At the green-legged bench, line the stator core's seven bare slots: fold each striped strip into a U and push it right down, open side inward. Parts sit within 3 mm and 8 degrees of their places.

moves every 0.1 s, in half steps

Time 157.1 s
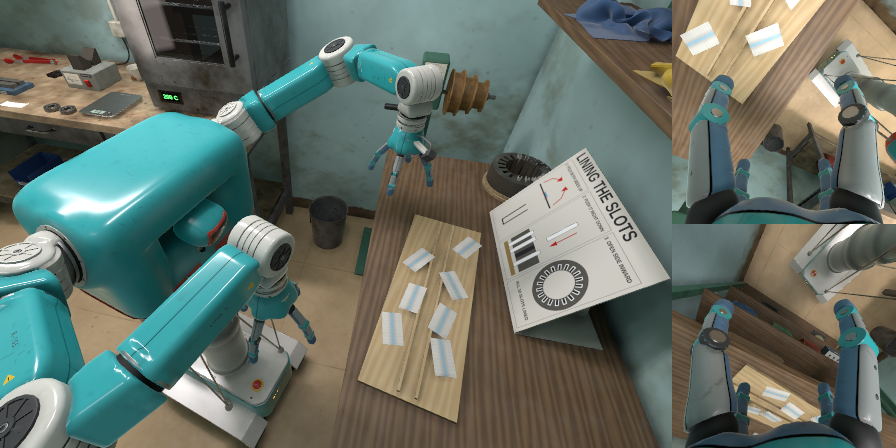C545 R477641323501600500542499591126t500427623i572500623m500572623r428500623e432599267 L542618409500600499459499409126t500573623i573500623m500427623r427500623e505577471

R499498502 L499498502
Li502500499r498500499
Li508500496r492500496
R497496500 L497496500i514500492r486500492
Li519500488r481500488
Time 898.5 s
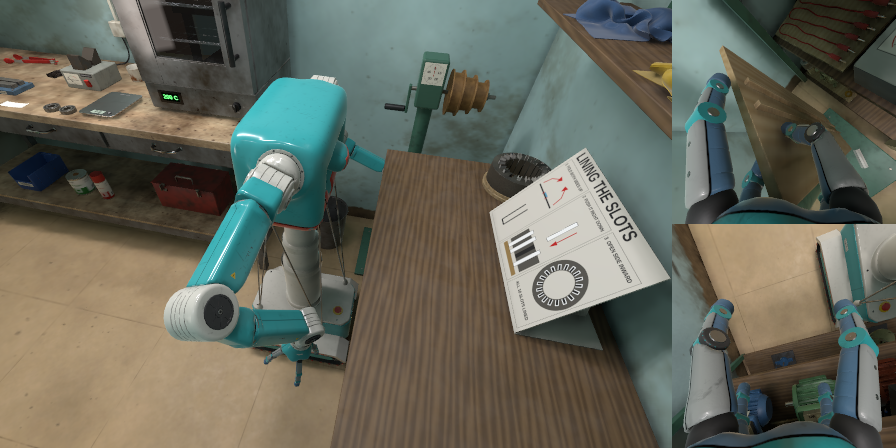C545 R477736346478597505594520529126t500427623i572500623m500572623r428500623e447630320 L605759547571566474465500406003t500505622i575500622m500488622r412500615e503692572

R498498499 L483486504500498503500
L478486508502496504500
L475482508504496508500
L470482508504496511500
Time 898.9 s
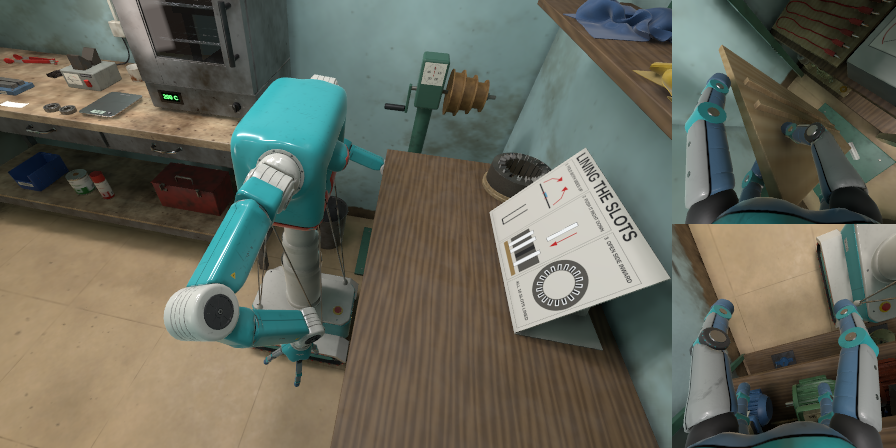C545 R477736346477597505594520529126t500427623i572500623m500572623r428500623e447630320 L601758549567570477468500405003t500505622i575500622m500488622r412500616e498693571

L468484510504494511500
L467488509504494511500
L470490508504496511500
L470492508504496511500
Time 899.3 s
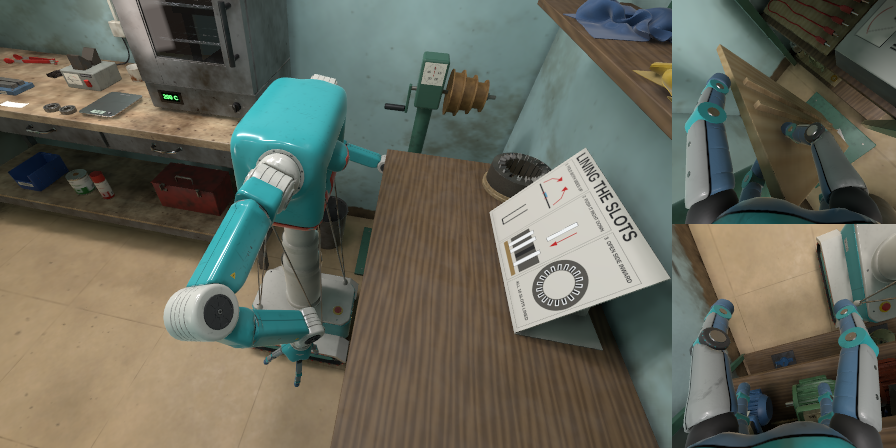C545 R477736346477597505594520529126t500427623i572500623m500572623r428500623e447630320 L594756550561577481471500404003t500505622i575500622m500488622r413500616e493693571

L468494510504496511500
L467494509504496511500
L472494508502496510500
L476494506502496510500
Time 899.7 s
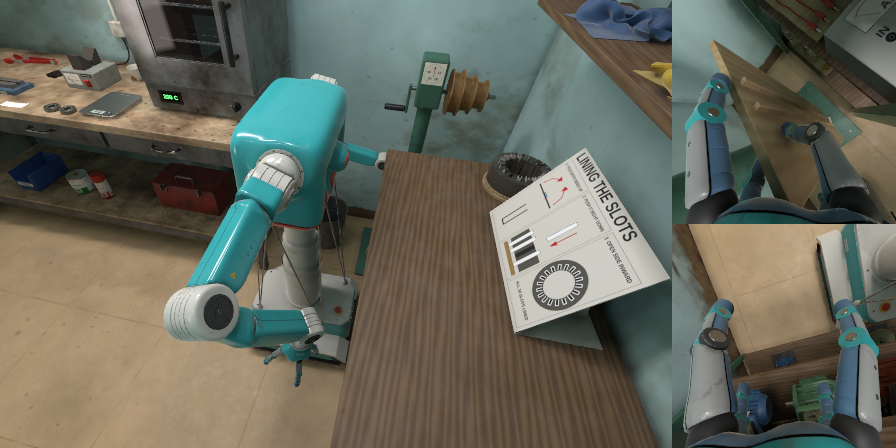C545 R477736346478597505594520529126t500427623i572500623m500572623r428500623e447630320 L588757553555582485474500403003t500505622i575500622m500488622r416500618e489693571

L483494504502498507500
L487494503502498504500
hold
hold
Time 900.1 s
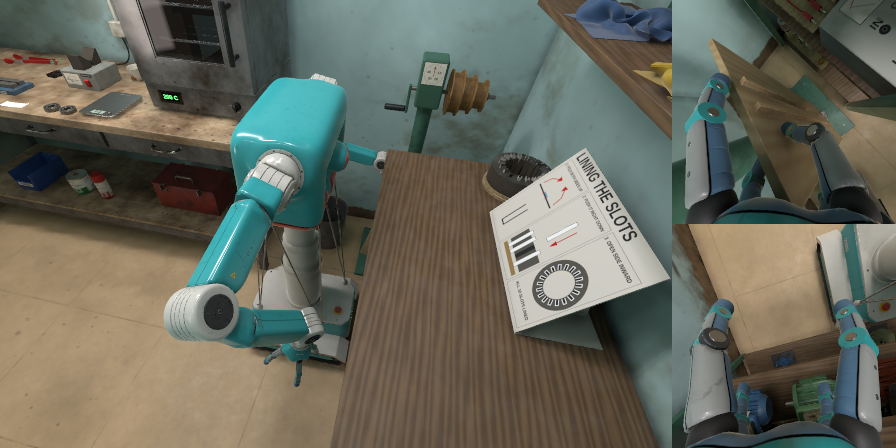C545 R477736346478597505594520529126t500427623i572500623m500572623r428500623e447630320 L585757553552584487476500403003t500505622i575500622m500488622r416500618e488693571

L500494500500500500500
hold
hold
L503492500 B498500500
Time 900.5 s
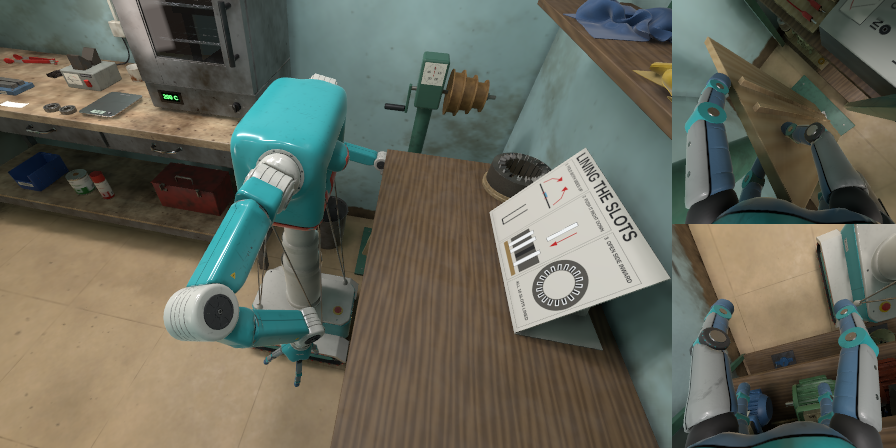C545 R477736346478597505594520529126t500427623i572500623m500572623r428500623e447630320 L585757553552585487476500403003t500505622i575500622m500488622r416500618e488693571

L510492498 B495500500
L515494497 B492500500
L519494495 B489500500
L522494495 B487500500
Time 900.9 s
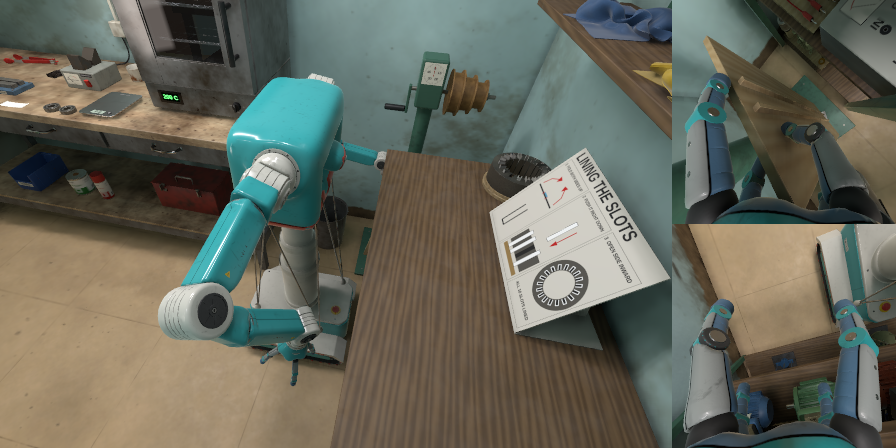C545 R474736347477597505594520529126t500427623i572500623m500572623r428500623e443630321 L585757553552585487476500403003t500505622i575500622m500488622r416500618e488694571

L524492496 B487500500
L521494497 B488500500
L518494497e524494499 B490500500
L513494497 B492500500
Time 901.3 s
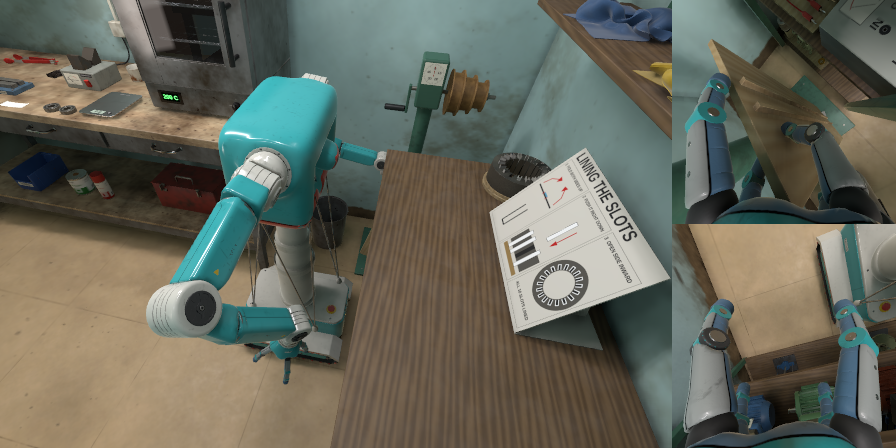C545 R469736348478597505594520529126t500427623i572500623m500572623r428500623e438630322 L585757553552585487476499403003t500505622i575500622m500488622r416500618e488693571

L508492499
L500494500
L499494502 B499500499
R497498500 B499500497
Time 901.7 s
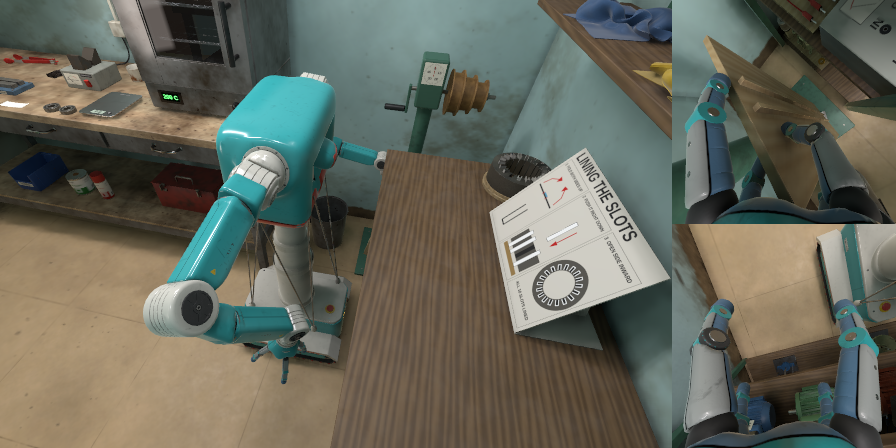C545 R468736348477597505594520529126t500427623i572500623m500572623r428500623e437630322 L585757553552585487476500403003t500505622i575500622m500488622r416500618e488693571

R492498501500502500500 L496492505 B499500495
R490498500 B499500492
R490498500500502500500 L497494503500498500500 B499500490
R490498500500502500500 L495494506 B499500488
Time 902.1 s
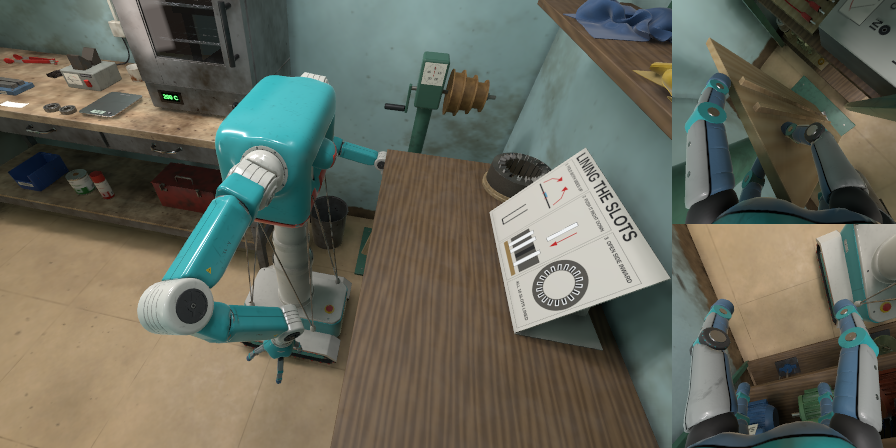C545 R464736348477597506594520526126t500427623i572500623m500572623r428500623e434629323 L586757553552585486475500403003t500505622i575500622m500488622r416500618e488693571

R491498498 L492494509500498500500 B499499487
R491496498 L493492512500496500500 B498499487
L490492515500496500500 B498498486
R494498498500502500500 L487492518500496500500 B498498484
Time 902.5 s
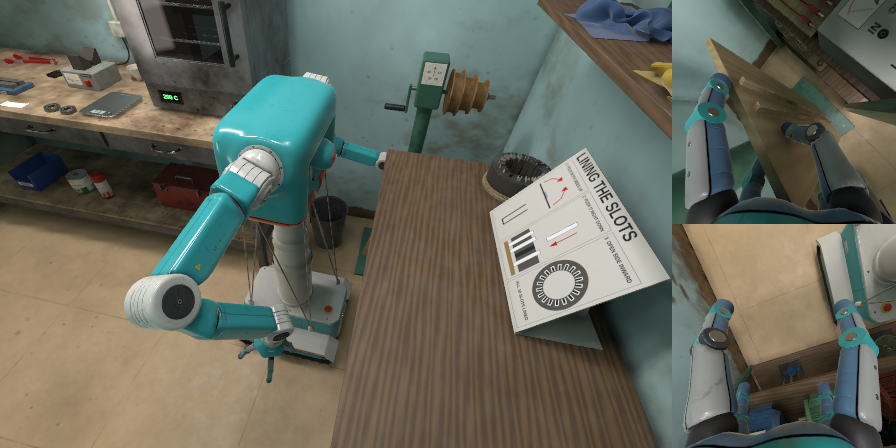C545 R458736349477597507595521522126t500427623i572500623m500572623r428500623e428628325 L587757551551585485474499404003t500505622i575500622m500488622r416500618e490693571

R494500498 L489494519501494498500 B497497482
R491498498 L486494520501494498500 B497497481
R490498500 L485492521500494500500 B497496479
R493498499500502500500 L485494524500494500500 B497496479
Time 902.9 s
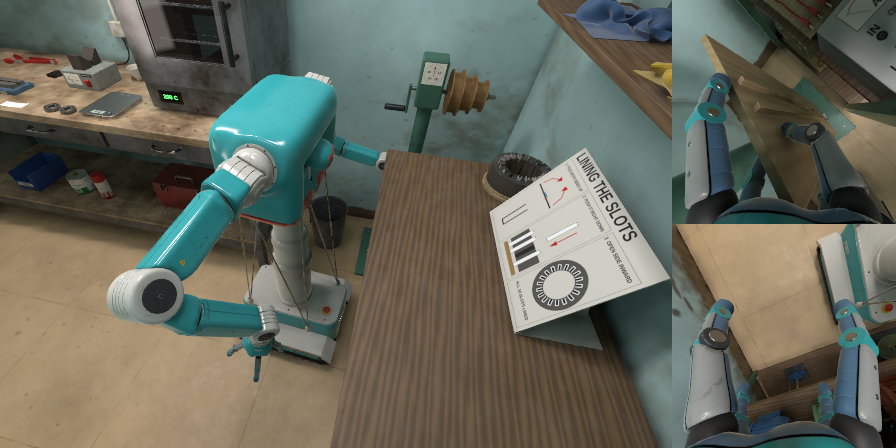C545 R450736349478597508596521517126t500427623i572500623m500572623r428500623e420627327 L587757551551585485473500404003t500505622i575500622m500488622r416500618e491692572

R494498498 L484496526500494500500 B497496477
R493498496500502500500 L484494526500494500500 B497495475
R493498499 L485492527500492500500 B497495474
R493498499 L483494530500492500500 B496494473
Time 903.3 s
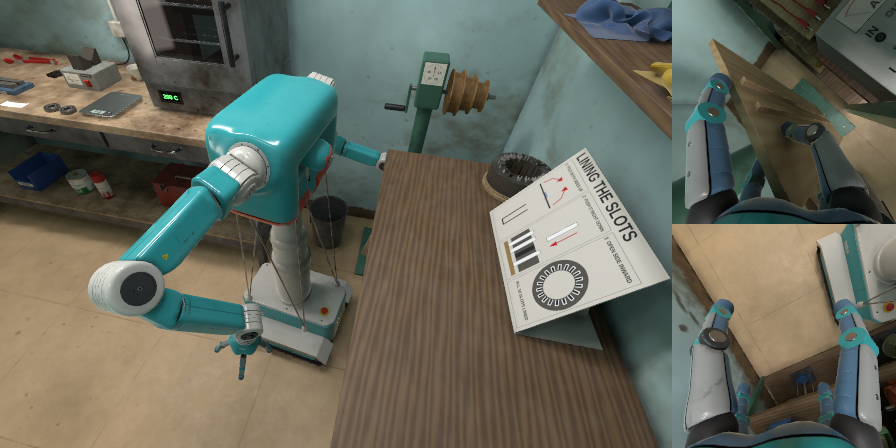C545 R440736351478597510597521510126t500427623i572500623m500572623r428500623e410626331 L588757550551585485472500404003t500505622i575500622m500488622r416500618e492692573

R494498498 L483494530500492500500 B496494473
R494498498500502500500 L480494533500492500500 B497493470
R494498498 L482494532500492500500 B497492470
L479494535501490498500 B496492470
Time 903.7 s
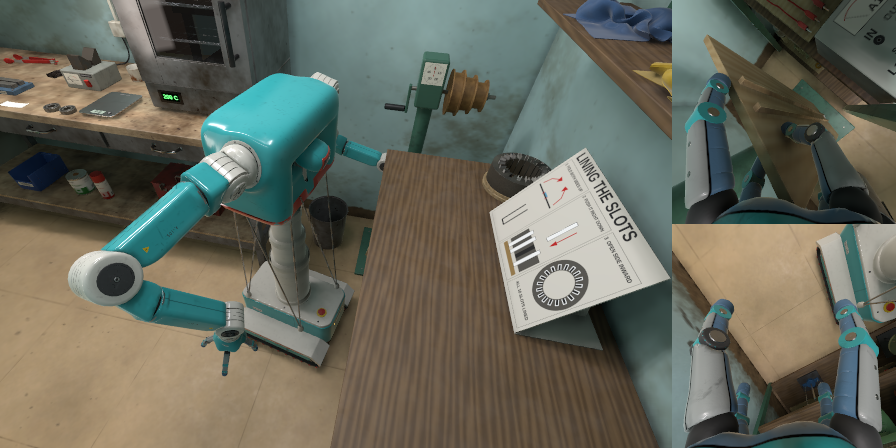C545 R431736353479597512598521503126t500427623i572500623m500572623r428500623e399626335 L588757549551585484471499404003t500505622i575500622m500488622r416500618e493691573

R496498499 L478494536501490498500 B496492469
R494498501 L478494536500490500500 B497491468
R496498499 L481494536500490500500 B497491468
R497498497500502500500 L479494537500490500500 B497491468
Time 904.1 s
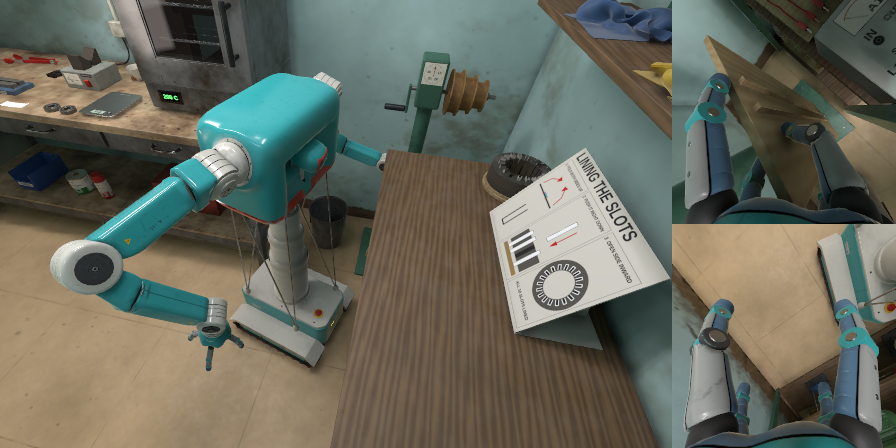C545 R419736356480597513598521495126t500427623i572500623m500572623r428500623e388625341 L588757548551585485472500404003t500505622i575500622m500488622r416500618e493690574

L478494539500490500500 B497490468
L478494536500492500500 B498490467
R498498499 L479494537500492500500 B498489466
L479494537500490500500 B498489468
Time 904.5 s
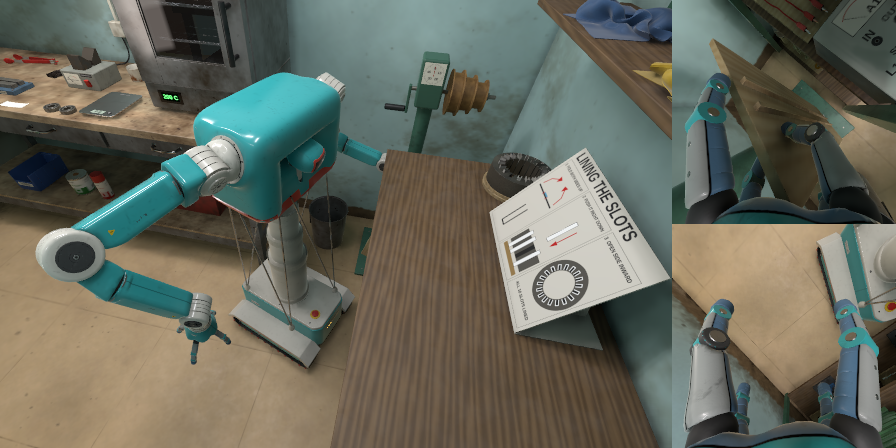C545 R409736360481597515597521487126t500427623i572500623m500572623r428500623e377625348 L588757548551585484471499404003t500505622i575500622m500488622r416500618e494688575

R498498499 L477496540500490500500 B498489468
L479494537501490498500 B499488468
L479494537500490500500e477488515 B499488468
R500498497 L481494536500490500500e479488516 B499488470
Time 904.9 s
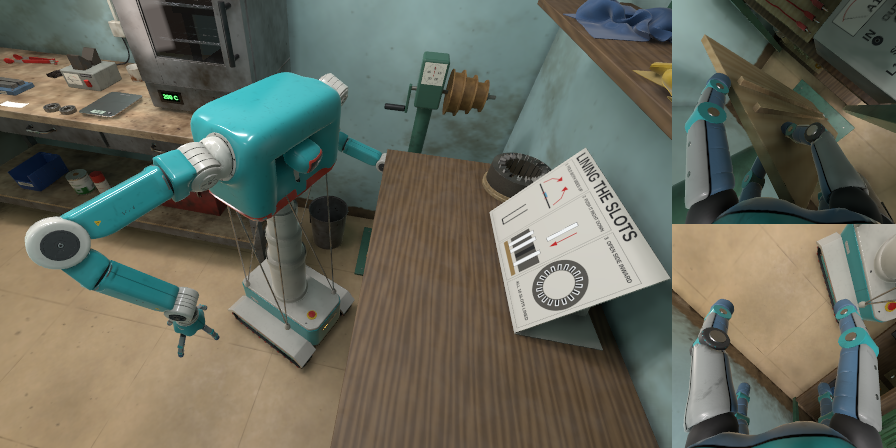C545 R400736365482597516596521481126t500427623i572500623m500572623r428500623e367625354 L588757548551585485472500404003t500505622i575500622m500488622r416500618e495686575

R500498497 L478494539500492500500 B500488471
R501498496500498500500 L478494536500492500500 B500487471
R504500495 L481494536500492500500 B500487475
R504498498 L479494537500490500500 B500487475
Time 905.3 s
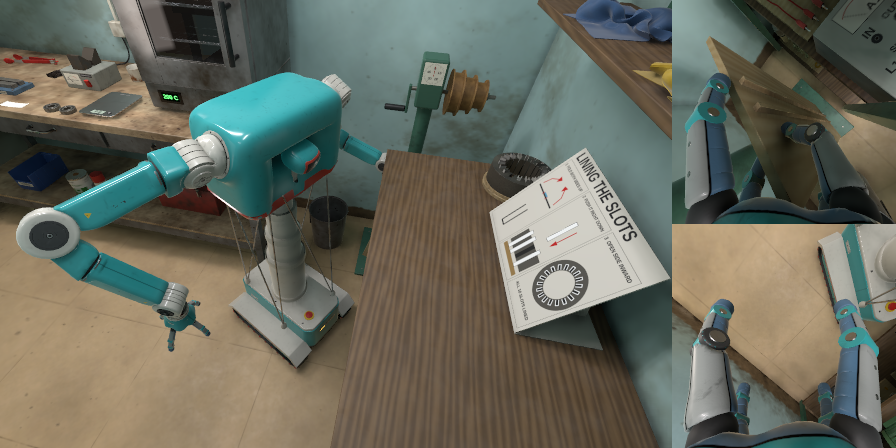C545 R392736369483597517595521475126t500427623i572500623m500572623r428500623e359625361 L587757549551585484472499404003t500505622i575500622m500488622r416500618e496684576

R504498498 L482494534501492498500 B500487476
R505498494498498499500 L481494529501492498500 B500487478
R504498495 L484494528500492500500 B500487480
R505498497500498500500 L484494528500494500500 B500487482
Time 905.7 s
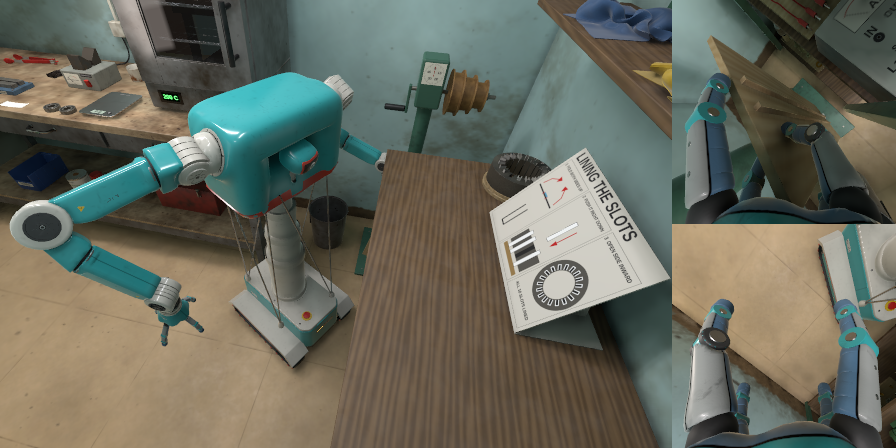C545 R387736372484597517594520471126t500427623i572500623m500572623r428500623e353625367 L587757550551585485473500404003t500505622i575500622m500488623r416500618e495682576

R505498497 L483494527500494500500 B501486482
R503500497500498500500 L485494524500494500500 B501486484
R504500495 L488494521500494500500 B501486488
R507498495500498500500 L485496524500494500500 B501486489
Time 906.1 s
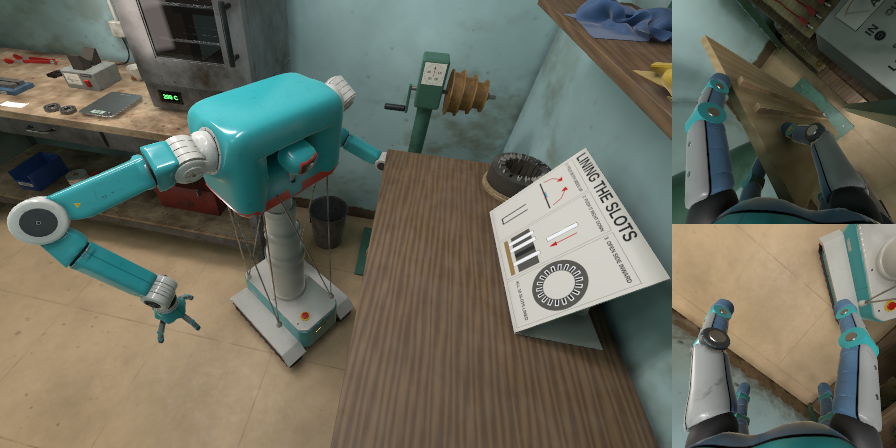C545 R384736374484597518593521469126t500427623i572500623m500572623r428500623e349626371 L587757550551585485473500404003t500505622i575500622m500488622r416500618e496681576

R504498495 L486494520500496500500 B501486490
R504498495500498500500 L489494517500496500500 B501486492
R503498497 L491494514 B501485494
R504498498500498500500 L491494511500498500500
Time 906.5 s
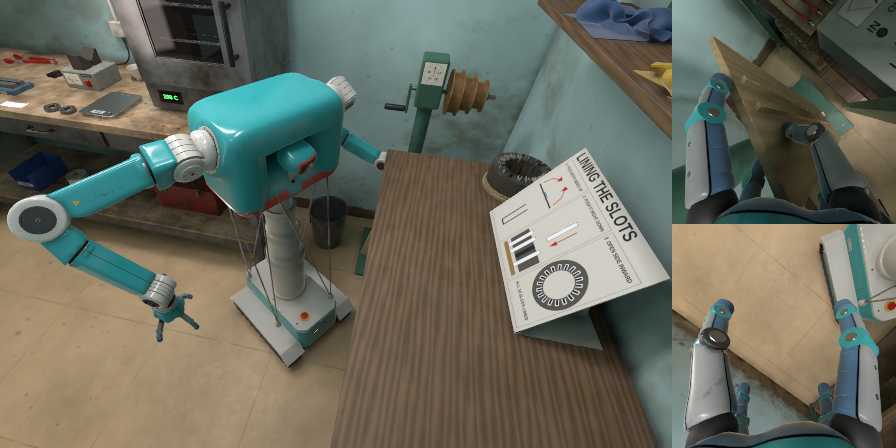C545 R383736375484597518593521468126t500427623i572500623m500572623r428500623e347627373 L586757552551585486474499403003t500505622i575500622m500488623r416500618e495680576

R504498495 L492494509 B501485497
R504498495 L495494506500498500500
R503498497 L495494506
R504498498501498498500
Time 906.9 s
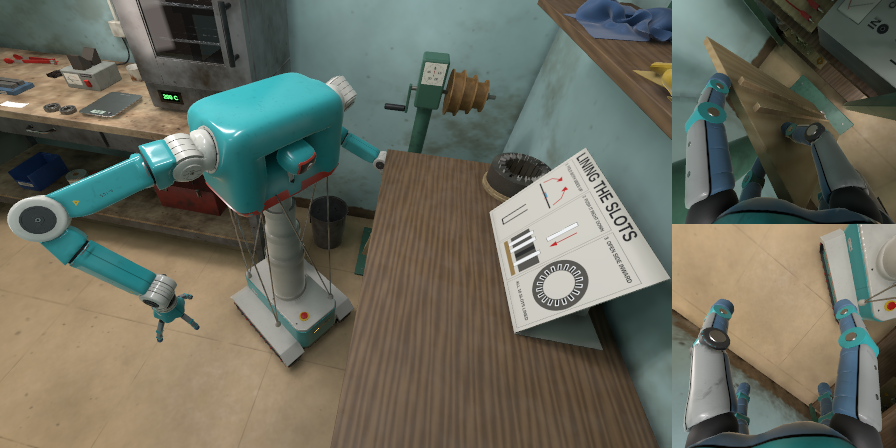C545 R383736375484597518593521468126t500427623i572500623m500572623r428500623e347628373 L585757553551585486475499403003t500505622i575500622m500488623r416500618e494679577

L497494503
hold
hold
B500500500
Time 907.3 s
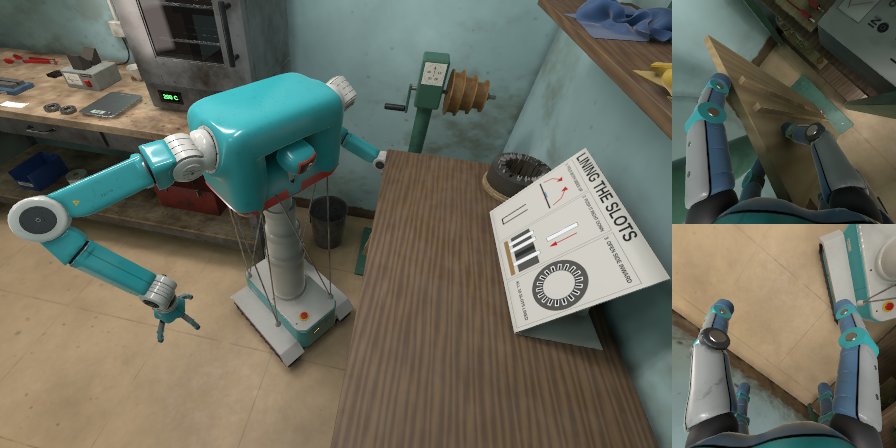C545 R384736374485597518593520469126t500427623i572500623m500572623r428500623e347628373 L585757554551585486475499403003t500505622i575500622m500488623r416500618e494679577

R500496500 L498490499
R499488502e500492500 L497484500e492496494
R500478500e500482500 L500474500e492490488
R500470497e499474502 L500466500e492480488
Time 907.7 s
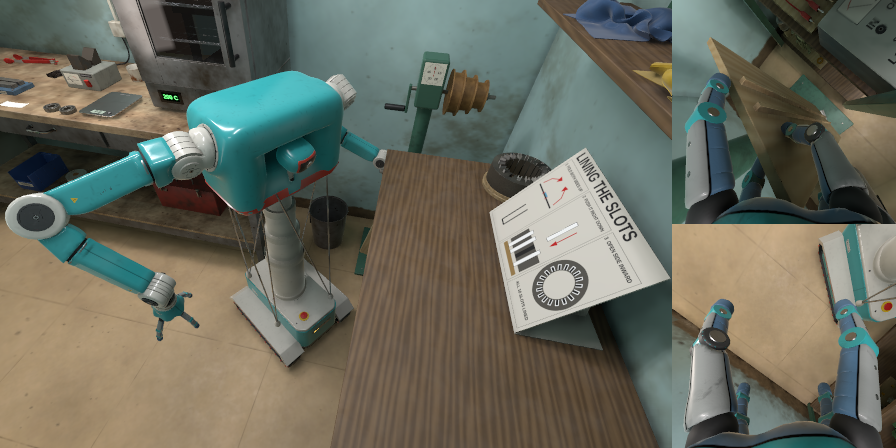C545 R384734375485597518593520469126t500427623i572500623m500572623r428500623e347625373 L585754554551585486475499403003t500505622i575500622m500488623r416500618e493678576

R500462497e499466502 L500458500e491472490
R500454500e500458500 L499448502e491468490
R500446500e501448498 L500442500e489464491
R500448500e500450500 L498444499e491462492
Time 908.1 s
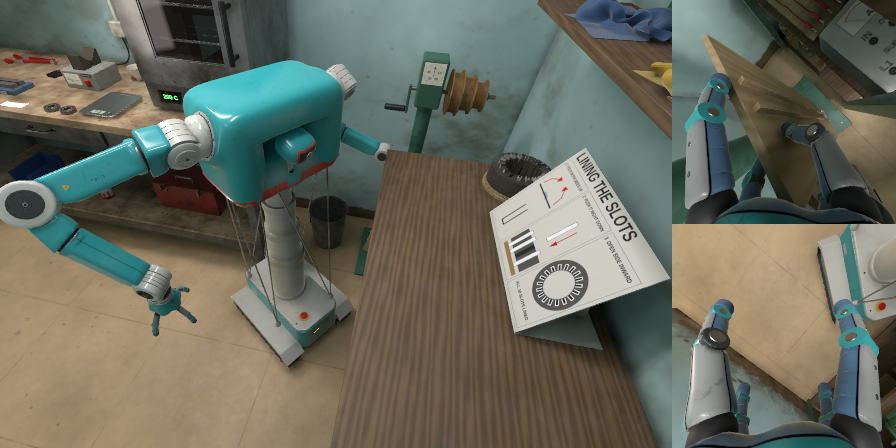C545 R384724374485597518593520469126t500427623i572500623m500572623r428500623e347616373 L585745554551585486475499403003t500505622i575500622m500488623r416500618e492671574

R498452499e499454502 L498446499e494462495
R497460500e499462502 L498454499e494464495
R498460499e499462502 L499454502e497464495
R500456500e499460502 L499454502e497462495
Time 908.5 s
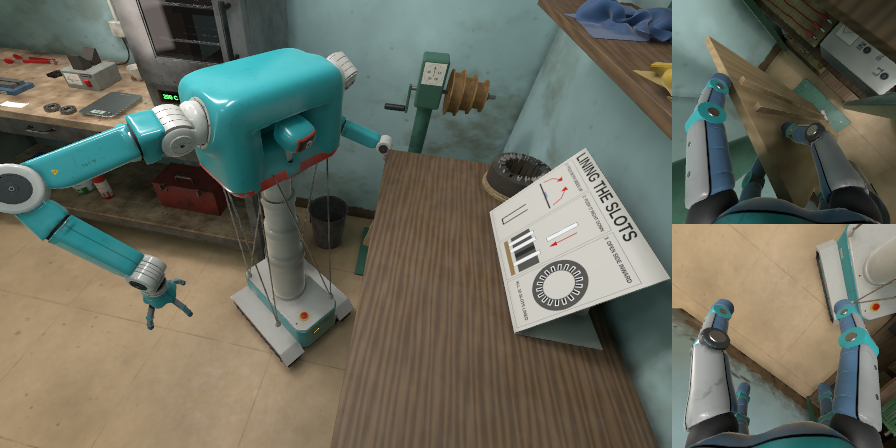C545 R384715374485597518593520469126t500427623i572500623m500572623r428500623e347607373 L585735553551585486475499403003t500505622i575500622m500488623r416500618e491663572

R500454500e499458502 L500450500e495460496
R500458500e499460502 L500452500e497462495
R500458500e499460502 L500452500e495462493
R498454499e499458502 L497452500e494460495
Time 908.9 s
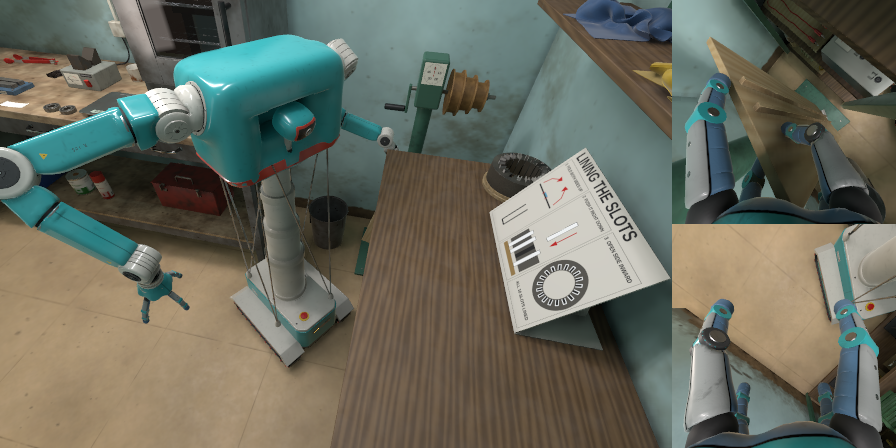C545 R384706374485597518593520469126t500427623i572500623m500572623r428500623e347598373 L585726553551585486475499403003t500505622i575500622m500488623r416500618e490655571

R497456500e499458502 L497452500e495460496
R499456502e500458500 L499452502e495462496
R500458500e500462500 L500454500e497464495
R500458500e500460500 L500454500e497462495
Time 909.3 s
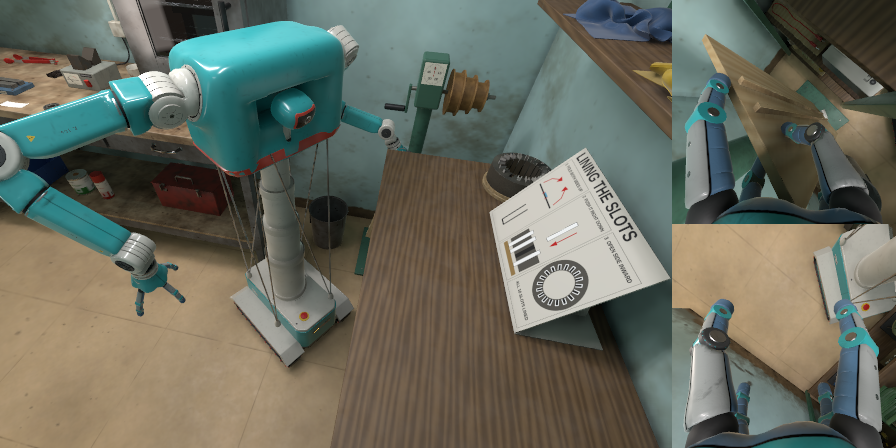C545 R384696374485597518593520469126t500427623i572500623m500572623r428500623e346588373 L585717554551585486475499403003t500505622i575500622m500488623r416500618e490647570

R498458499e500460500 L498452499e497460495
R498458499e500460500 L498452499e497460495
R499456502e500460500 L500452500e497462495
R500458500e500462500 L499454502e497462495
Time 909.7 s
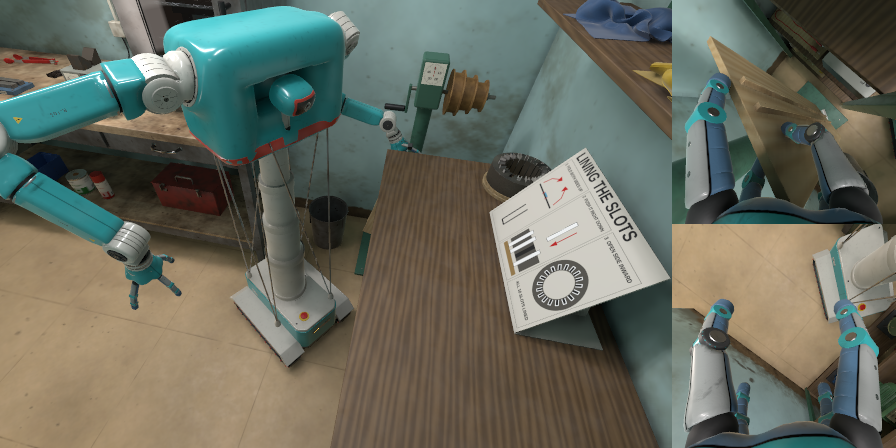C545 R384687374485597518593520469126t500427623i572500623m500572623r428500623e346579373 L585708554551585486475499403003t500505622i575500622m500488623r416500618e489639569

R500458500e500460500 L500452500e495462493
R498458499e500460500 L498454499e495462493
R498456499e500458500 L498452499e495462493
R500460500e500462500 L499456502e496462492
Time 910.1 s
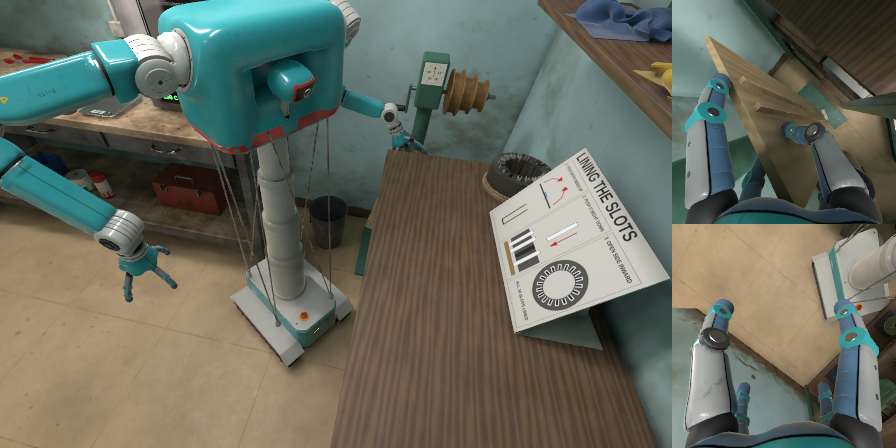C545 R384678374485597518593520469126t500427623i572500623m500572623r428500623e347570373 L585699553551585486475499403003t500505622i575500622m500488623r416500618e489631567

R499468502e499472502 L499462502e499464489
R500478500e499482502 L497474500e498474490
R500488500 L498482499e499490492
R500494500
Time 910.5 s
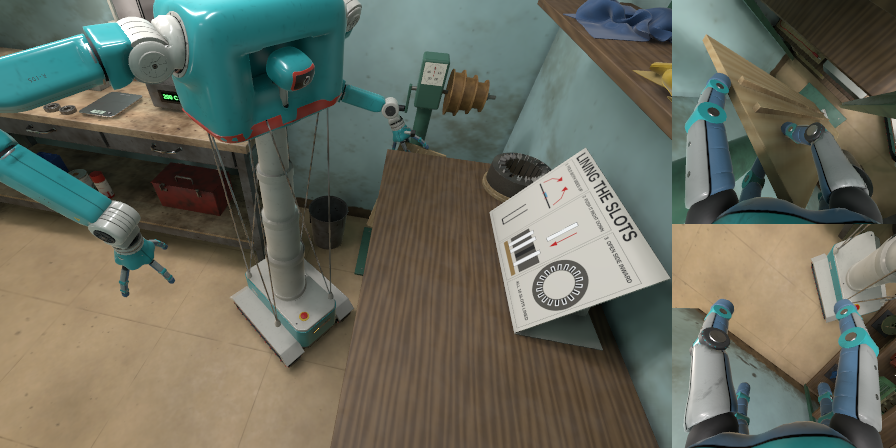C545 R384674374485597518593520469126t500427623i572500623m500572623r428500623e346566373 L584695554551585486475499403003t500505622i575500622m500488623r416500618e489625565

L500492500
hold
hold
hold
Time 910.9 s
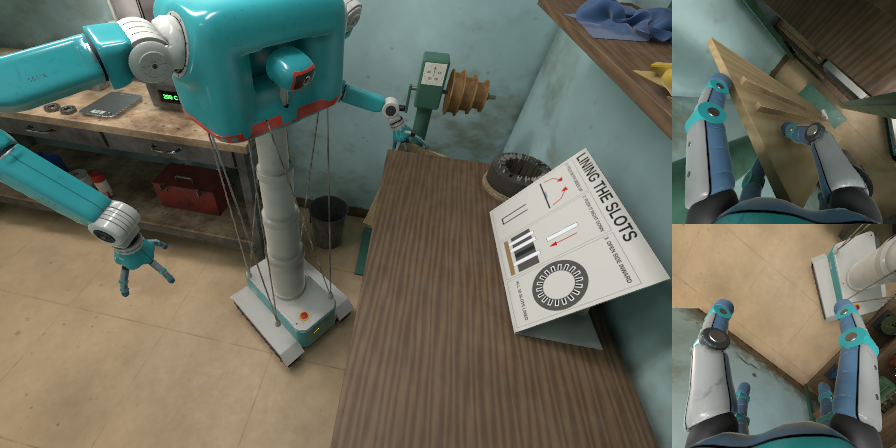C545 R384674374485597518593520469126t500427623i572500623m500572623r428500623e347566373 L585694554551585486475499403003t500505622i575500622m500488623r416500618e489626565

L500488497
L501484496
L501480493
L502476488
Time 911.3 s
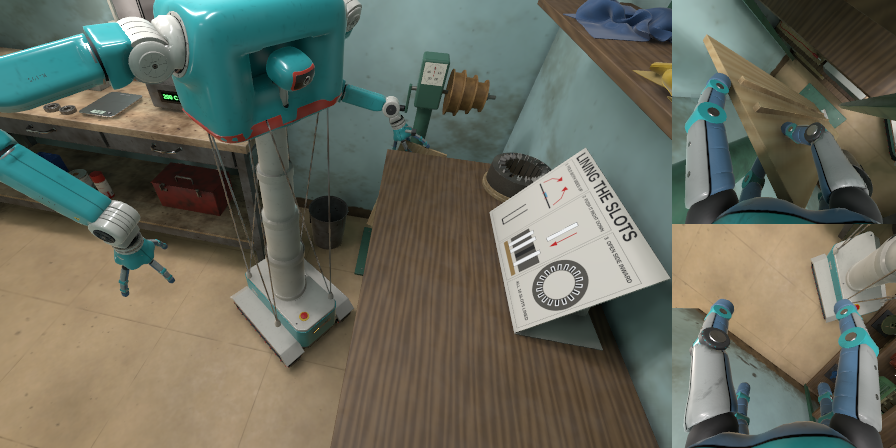C545 R384674374485597518593520469126t500427623i572500623m500572623r428500623e347566373 L585693553551585486475499403003t500505622i575500622m500488623r416500618e489626565

R497498500 L504472485
L506468484501500498500
L507462482
L507456480
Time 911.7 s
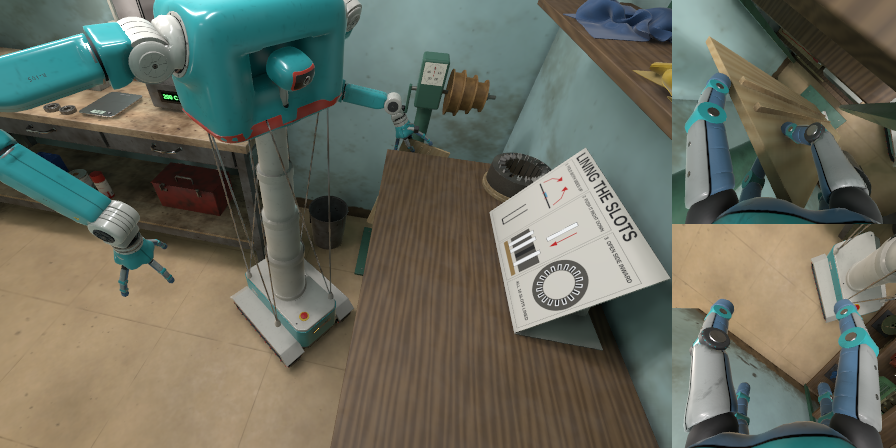C545 R384674374485597518593520469126t500427623i572500623m500572623r428500623e346566373 L586687549551585487475500403003t500505622i575500622m500488623r416500618e488626564

L508454478
L509456479
L509456479
L509456479
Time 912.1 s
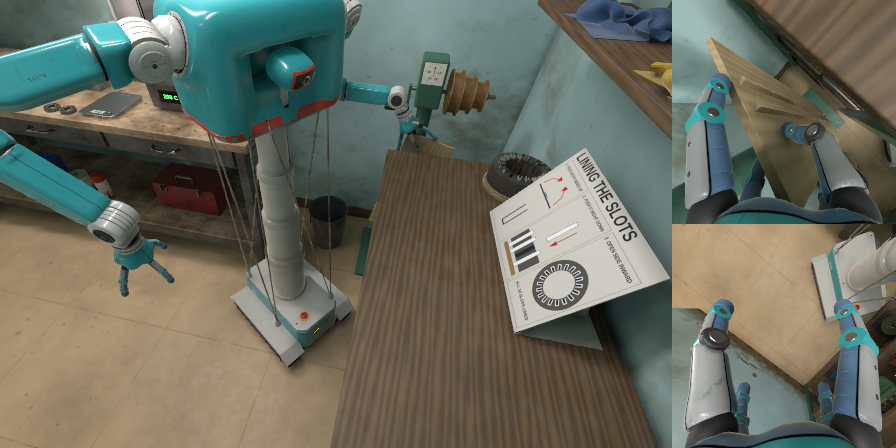C545 R384674374485597518593520469126t500427623i572500623m500572623r428500623e346566373 L588679545551585487475500403003t500505622i575500622m500488623r416500618e490627563

L511456481
L511456483
L513454485501498498500
L514454483
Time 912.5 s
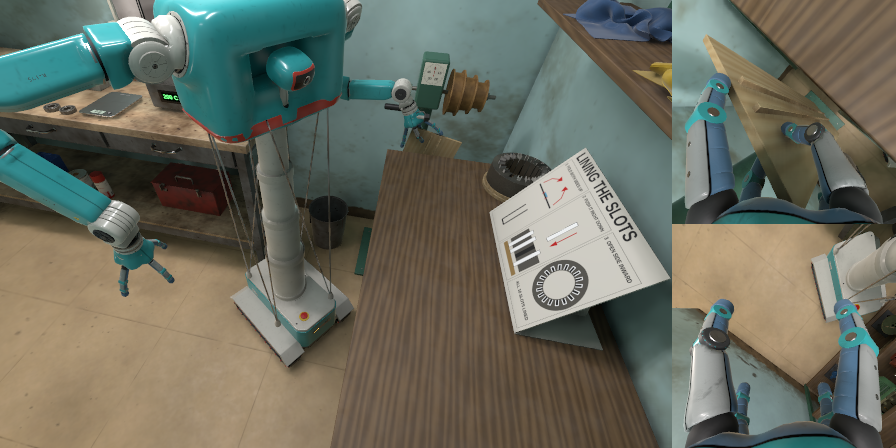C545 R384674374485597518593520469126t500427623i572500623m500572623r428500623e346566373 L591672541551585487475500403003t500505622i575500622m500488623r416500618e493628562

L516456484
L514456486
L517456486
L517456486
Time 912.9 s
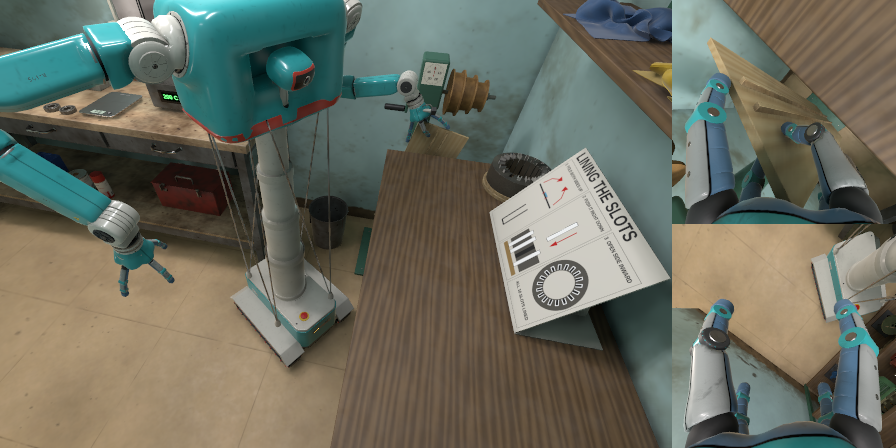C545 R384674374485597518593520469126t500427623i572500623m500572623r428500623e346566373 L595662537552585487476500403003t500505622i575500622m500488623r416500618e498629562

L517456486
L516456487500498500500
L517456488
L519456490e537496505
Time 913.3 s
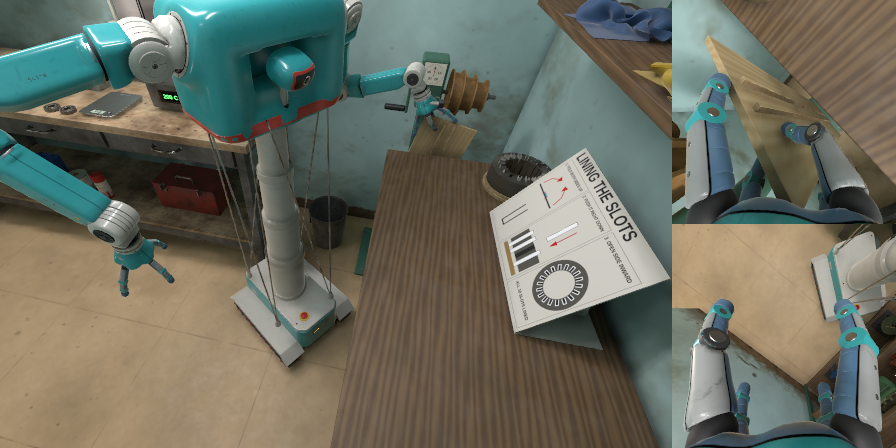C545 R384674374485597518593520469126t500427623i572500623m500572623r428500623e347566373 L599654534552585488477500403003t500505622i575500622m500488623r416500618e505629562

L519458490e539496506
L520456491e540496502
L520456491500498500500e540496499
L519456493e540494499
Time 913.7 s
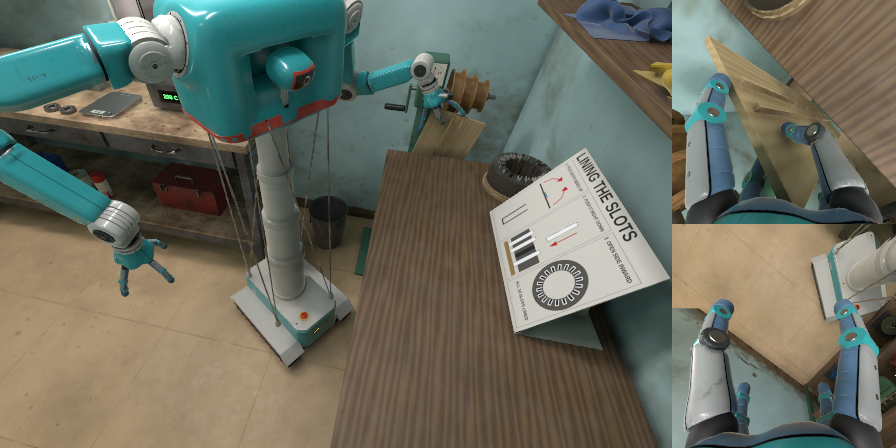C545 R384673374485597518593520469126t500427623i572500623m500572623r428500623e347565373 L604646532552585488477500403003t500505622i575500622m500488623r416500618e513628563

L519456493e540494499
L519456495e541492500
L519456495501498498500e541492500
L518456494
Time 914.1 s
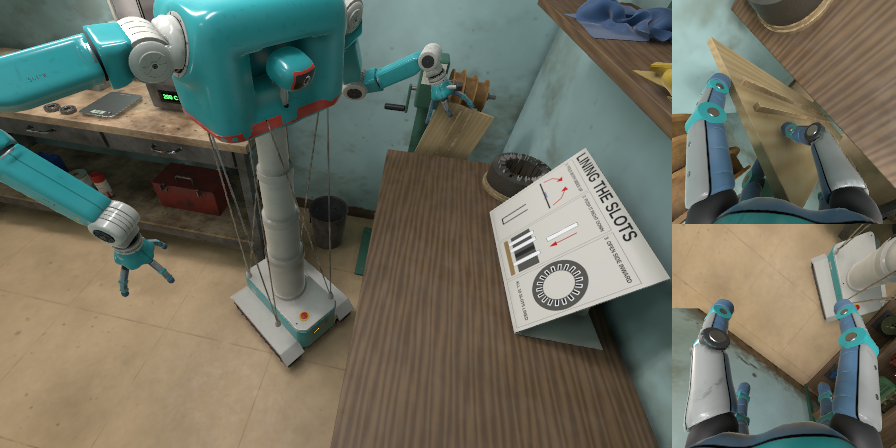C545 R384674374485597518593520469126t500427623i572500623m500572623r428500623e347566373 L608638531552585489478500402003t500505622i575500622m500488623r416500618e522627563

L519454493500498500500
L521456494502498501500
L522458495
L524458494503498500500
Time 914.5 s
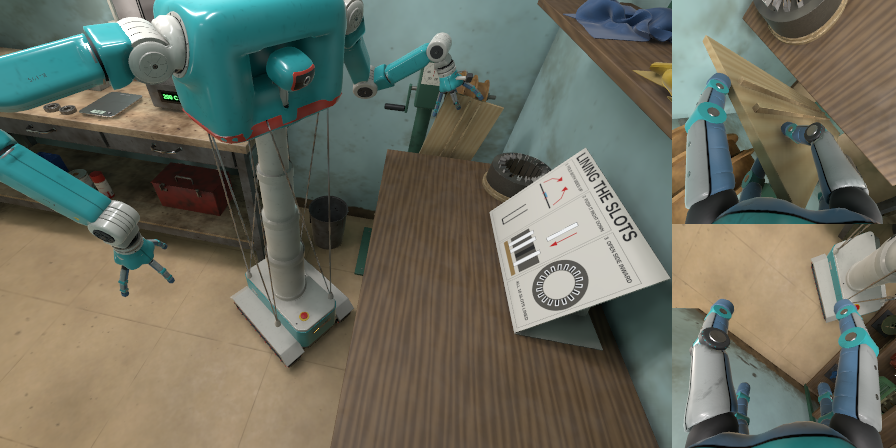C545 R384674374485597518593520469126t500427623i572500623m500572623r428500623e347565373 L613630530552585490479501402003t500505622i575500622m500488623r416500618e531624562

L524460494
L526462493501498498500
L532470493
L538478492503500500500
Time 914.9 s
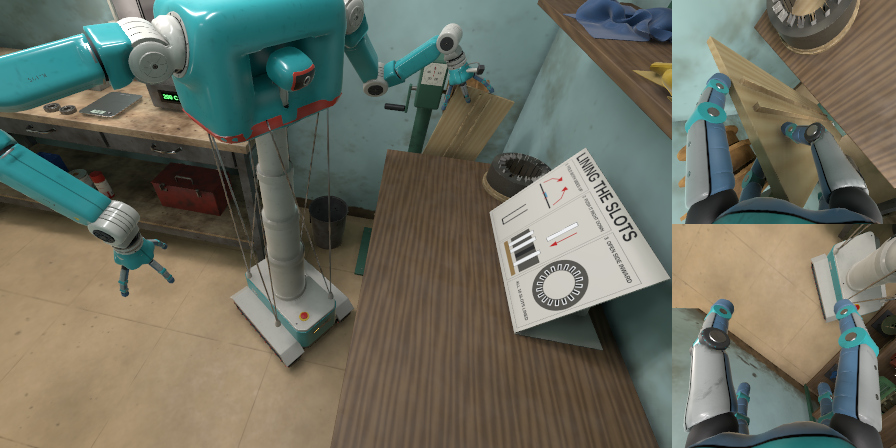C545 R384674374485597518593520469126t500427623i572500623m500572623r428500623e347565373 L619623528552585491481502402003t500505622i575500622m500488623r416500618e540621559

L541482495504500501500
L541482495
L537486497504500498500t500476481m500534471
L533488498504500498500
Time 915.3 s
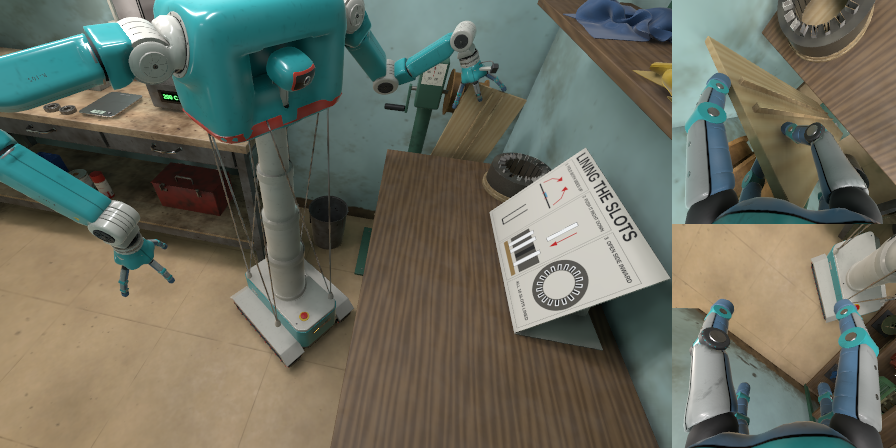C545 R384674374485597518593520469126t500427623i572500623m500572623r428500623e347565373 L629621527552585493480504402003t500505622i575500622m500488623r416500618e548617557

L526490500504500498500
L521490499504500498500
L514492499
L508492499
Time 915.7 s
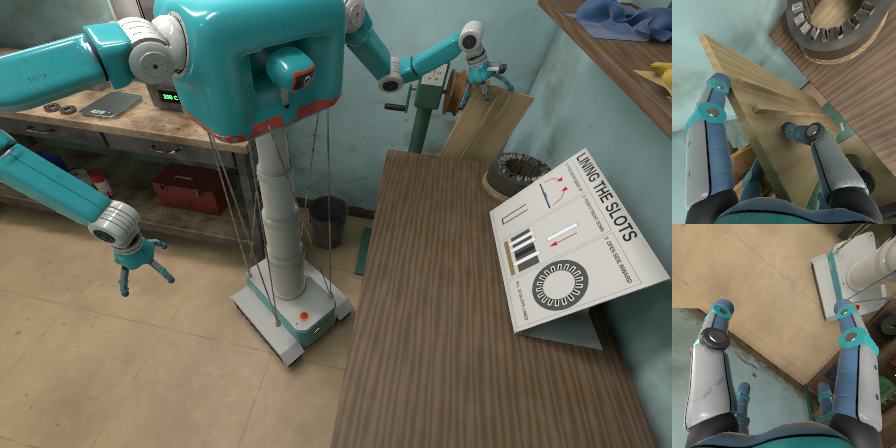C545 R384674374485597518593521469126t500427623i572500623m500572623r428500623e347565373 L634620527552585495481507402003t500505622i575500622m500488623r416500618e552615556

hold
L499492502
L499494502502500501500
hold
